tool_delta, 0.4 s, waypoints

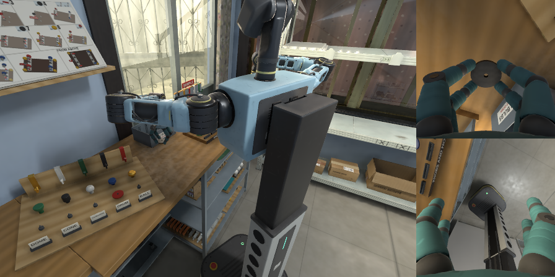R 254 405 1074, 0 100 0, 99 0 -12, 112, tips 19 -66 131, 19 66 131, -19 66 131, -19 -66 131. L -241 562 912, 0 100 0, -98 0 20, 28, tips 19 23 131, 19 -21 131, -19 -20 131, -19 21 130. Base. Camera 676, 0 52 86, 100 0 0

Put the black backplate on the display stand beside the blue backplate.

R501502501501500500500i500500500m500500500r500500500 L499498499499500500485t500495499i500509498m500508498r500493498 B523387390
